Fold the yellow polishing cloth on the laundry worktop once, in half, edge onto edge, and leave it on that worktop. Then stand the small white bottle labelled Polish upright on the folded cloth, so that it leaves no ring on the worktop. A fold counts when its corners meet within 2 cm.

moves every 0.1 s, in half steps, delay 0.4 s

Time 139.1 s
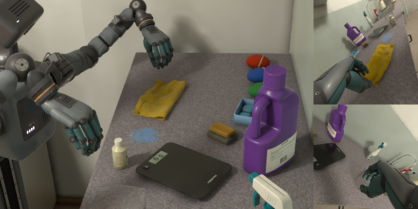C530 R453664491510599496593489464020t515529624i521564625m504565625r487565621l472567610e377647463 L491700665512597479451524584021t515471625i521435625m504435625r487435622l472433609e429693671

hold
R496500501
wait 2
R498500499
L498502499504500501500
L495508495509500504500
L494514491515500508500
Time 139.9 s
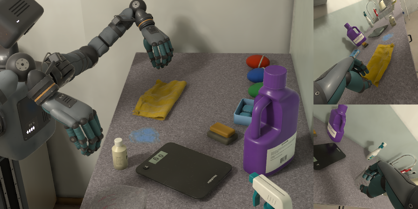C530 R453664491510599496593489464020t515529624i521564625m504565625r487565621l472567610e377647463 L491700665512597479451524584021t515471625i521435625m504435625r487435622l472433609e429693671

L493522488522500513500
L492528486524502514500
L492530486524500514500
L493532489520500511500
L495534495512500505500
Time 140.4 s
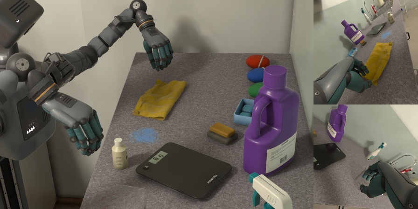C530 R453664491510599496593489464020t515529624i521564625m504565625r487565621l472567610e377647463 L491703664507599487450515586021t515471625i521435625m504435625r487435622l472433609e428693671

L495530503
L492520510500500500500
L489510513
L487504514
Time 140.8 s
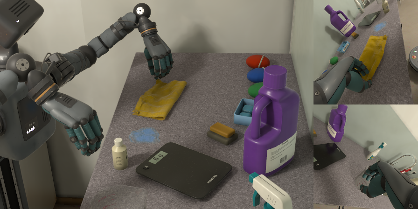C530 R453664491510599496593489464020t515529624i521564625m504565625r487565621l472567610e377647463 L489710662498600504450495587021t515471625i521435625m504435625r487435622l472433609e427694671

L488500516e492496502
L490500515
L490500511
L493502506
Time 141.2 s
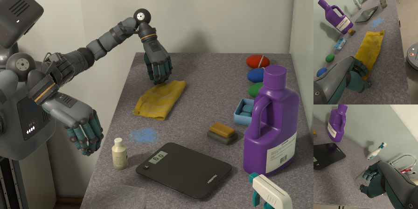C530 R453664491510599496593489464020t515529624i521564625m504565625r487565621l472567610e377647463 L488714665497600505450495587021t515471625i521435625m504435625r487435622l472433609e425695671

hold
hold
L498492499
L498476499
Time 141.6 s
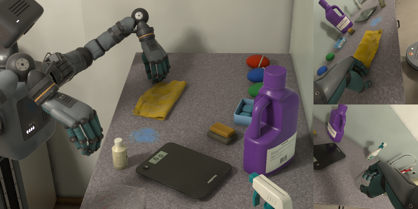C530 R453664491510599496593489464020t515529624i521564625m504565625r487565621l472567610e377647463 L486715668497600504450495587021t515471625i521435625m504435625r487435622l472433609e424695671

L499460498497498497500
L501446496490496492500
L500448494485496492500
L500460494488496493500
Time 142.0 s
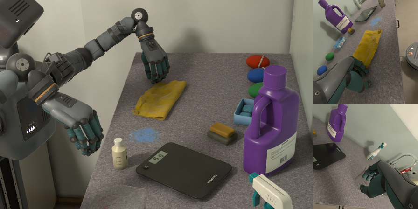C530 R453664491510599496593489464020t515529624i521564625m504565625r487565621l472567610e377647463 L486714668497600504450495587021t515471625i521435625m504435625r487435622l472433609e424694671

L498476494493498496500
hold
hold
hold
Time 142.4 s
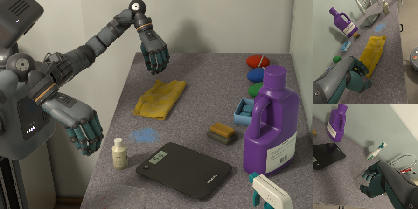C530 R453664491510599496593489464020t515529624i521564625m504565625r487565621l472567610e377647463 L487704667502600497448504585021t515471625i521435625m504435625r487435622l472433609e427693671

hold
L506508490t500496500i500502500m500503500r500503500l500503500
L516518481502502501500t500494500i500504500m500505500r500505500l500505500
L524526473505504505500m500505500l500505500
L527532470507504504500t500496500i500504500m500504500r500504500l500504500
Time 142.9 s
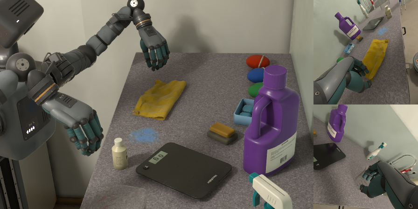C530 R453664491510599496593489464020t515529624i521564625m504565625r487565621l472567610e377647463 L487702666504600495448506585021t515471625i521435625m504435625r487435622l472433609e427692671

L520536476507502502500t500498499i500501500m500501500
L511534487t500493498i500503499m500502499e494500502
L500528500t500499500i501500500m500501500
L492520508t500496499i500502499m500502499
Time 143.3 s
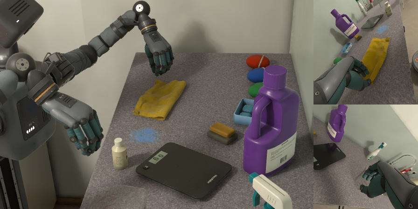C530 R453664491510599496593489464020t515529624i521564625m504565625r487565621l472567610e377647463 L492708661500600498450502586011t515465625i521439625m504441625r487440622l472438609e429692671

L491512513t501493498i500504499m500503499
L491506513t500502500i500501500m500500501
L492504508t499504501i500500501m500499501
L495504503t499503501i500497501m500499500r500505500l501505500
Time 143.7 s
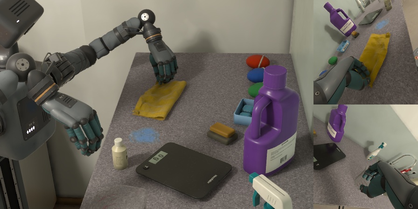C530 R453664491510599496593489464020t515529624i521564625m504565625r487565621l472567610e377646463 L493714661500600500450500586006t515462624i521441625m504442625r487441622l472439609e427693671

Lt500495499i500501500m500501499
hold
Lt501496499l500502500
Lt500499500m500501500
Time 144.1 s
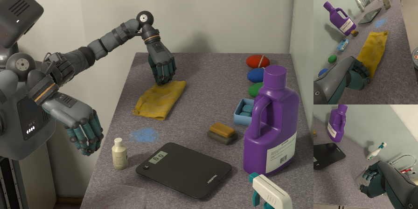C530 R453664491510599496593489464020t515529624i521564625m504565625r487565621l472567610e377646463 L492715663500600499450501586005t515462624i521442625m504443625r487442622l472440609e426694671

Lt500502500i500499500
Lt500503501r500501500l500501500
Li500498500
Lt500502501
L498488499t500502501
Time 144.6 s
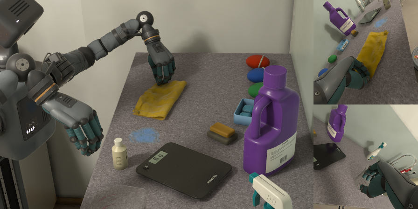C530 R453664491510599496593489464020t515529624i521564625m504565625r487565621l472567610e377646463 L492715663500600499450501586000t515459623i521443624m504444624r487447622l472445609e426694671

L498472499i500499501m500499501
L498454499497498497500t500505501i500497501m500496501r500496500l499496500
L499442496493496496500t500510501i500493501m500491501r500488500l499490501
L498448494493496496500t500514500i500490500m500488500r500484500l500488500
L499464496493496496500m500490500l501487500
L499482498r500493500l501492499
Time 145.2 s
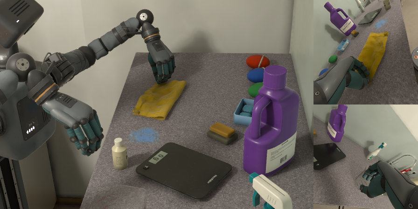C530 R453664492510599496593489464020t515529624i521564625m504565625r487565621l472567610e377646463 L492713663500600500450500586003t515461624i521441625m504444625r487447622l472445609e427693671

L498494499l500495500
hold
Ll500499500
L497498497t500503500i500497500m500498500r500497500l500497500
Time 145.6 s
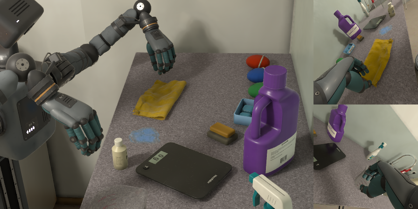C530 R453664491510599496593489464020t515529624i521564625m504565625r487565621l472567610e377647463 L493703662504600494447507585025t515473624i521433625m504433625r487433622l472433610e430691671

L493496483t500508500i500492500m500492500r500492500l500492500
L489494466t500514500i500487500m500487500r501488500l501490500
L484488440502502499500t500515500i500485500m500485500r501486500l501488500e488506501
L478484417502502501500t500511500r500489500e488504501
L472482404l500495500
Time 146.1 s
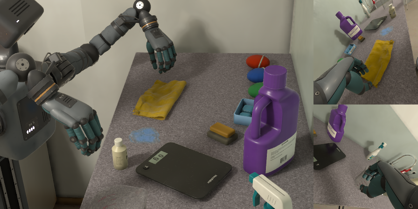C530 R453664491510599496593489464020t515529624i521564625m504565625r487565621l472567610e377647463 L493702661504600494447507585032t515476624i521430625m504429626r487429622l472427609e430692671

L473482400501502502500l500498500
L475482397l500497500
L474480395500502500500
L472480396502502501500
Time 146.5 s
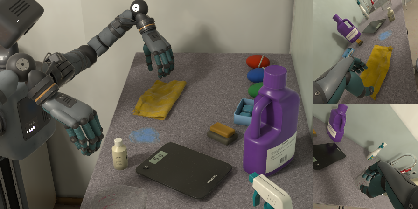C530 R453664491510599496593489464020t515529624i521564625m504565625r487565621l472567610e377646463 L489699647503600496448505585063t515492624i521414625m504414626r488414622l473414610e427693671

L473482398
L473482398e533456499
L473480398500502500500
L472480396501502502500
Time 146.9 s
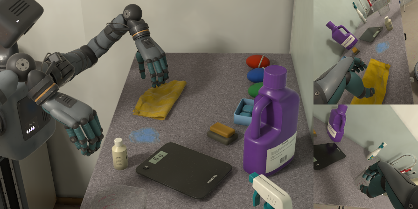C530 R453664491510599496593489464020t515529624i521564625m504565625r487565621l472567610e377646463 L484696624502600497449504586065t515493624i521413625m504413626r487413622l473412609e431691671

L474480395
L475482397500502500500
L475482397502502499500
L474486395
